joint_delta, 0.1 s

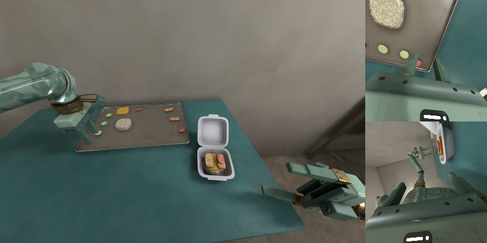R joints 33 70 -32 121 -38 61 -20, 417 -158 101, -3 100 1, 0 1 -100, 110. L joints 109 90 -85 119 133 -118 4, 422 438 61, 0 0 -100, -91 -42 0, 40. Torso joints 161. Base. Head 17 41. Camera 232 25 399, 72 22 -66, 30 -96 0

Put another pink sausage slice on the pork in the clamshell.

L490528504462489501373500 B500500500 E499500
